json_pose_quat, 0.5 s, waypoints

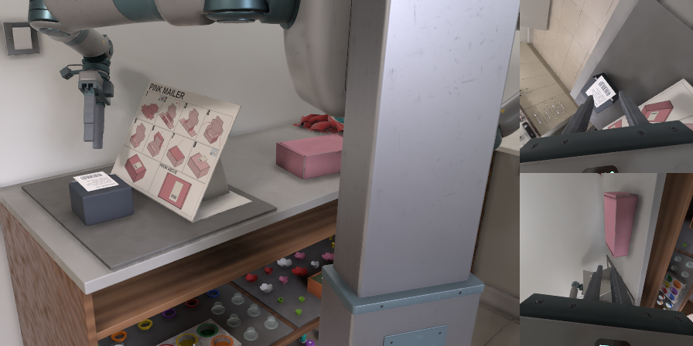R 407 -251 998, 73 64 -23, -35 7 -93, 19. L 560 498 1002, -53 10 -84, 81 -23 -54, 60. Base. Camera -739 435 1381, 90 -27 -35, -28 -96 2
{"right": {"position": [0.407, -0.251, 0.998], "rotation": [0.598, -0.659, 0.422, -0.173], "gripper": 0.019}, "left": {"position": [0.560, 0.498, 1.002], "rotation": [0.211, -0.761, -0.585, 0.187], "gripper": 0.060}, "base": [0.000, 0.000, 0.000]}

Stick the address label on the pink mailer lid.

{"right": {"position": [0.407, -0.251, 0.999]}, "left": {"position": [0.550, 0.508, 0.980], "rotation": [0.226, -0.737, -0.609, 0.185]}}
